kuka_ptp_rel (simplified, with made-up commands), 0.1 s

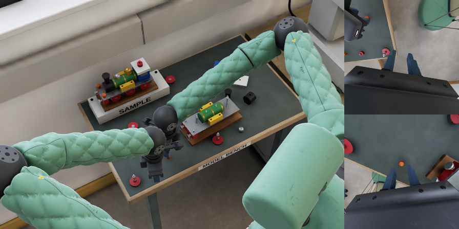R joints 87 41 -112 115 -104 70 49, 652 -125 58, 1 0 -100, 48 -88 0, 30. L joints 115 21 -130 127 92 -53 151, 556 11 173, 1 0 -100, -82 58 -1, 31. Torso joints 802. Base. Camera -73 438 1552, 45 -37 -81, -67 -74 -4

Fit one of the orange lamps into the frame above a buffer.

R: PTP_REL {A1 -0.18, A2 -0.10, A3 -0.01, A4 -0.21, A5 -0.12, A6 -0.09, A7 -0.06}
